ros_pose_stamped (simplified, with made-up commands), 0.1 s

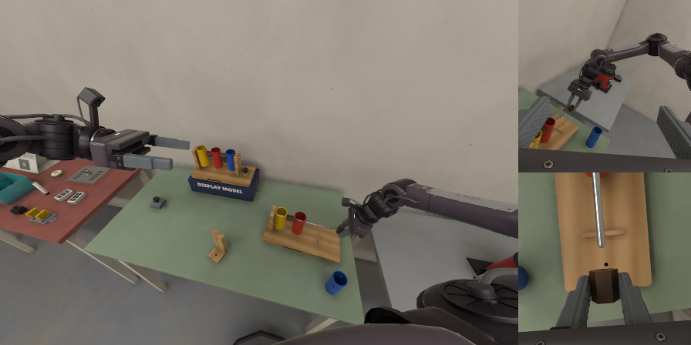R 388 -451 142, 17 26 -95, 83 -56 -1, 28. L 470 57 579, -23 -95 -19, -94 17 30, 110. Base. Camera 135 -25 797, 71 -21 -68, -28 -96 0
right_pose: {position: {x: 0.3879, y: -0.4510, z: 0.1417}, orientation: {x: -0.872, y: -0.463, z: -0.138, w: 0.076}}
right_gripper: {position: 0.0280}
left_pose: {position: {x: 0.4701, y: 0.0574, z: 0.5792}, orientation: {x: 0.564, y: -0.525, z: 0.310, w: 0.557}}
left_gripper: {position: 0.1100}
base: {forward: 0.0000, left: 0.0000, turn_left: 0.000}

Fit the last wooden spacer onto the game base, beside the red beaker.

right_pose: {position: {x: 0.3961, y: -0.4396, z: 0.1417}, orientation: {x: -0.872, y: -0.463, z: -0.139, w: 0.077}}
right_gripper: {position: 0.0182}
left_pose: {position: {x: 0.4702, y: 0.0576, z: 0.5792}, orientation: {x: 0.564, y: -0.525, z: 0.311, w: 0.557}}
base: {forward: 0.0000, left: 0.0002, turn_left: 0.000}
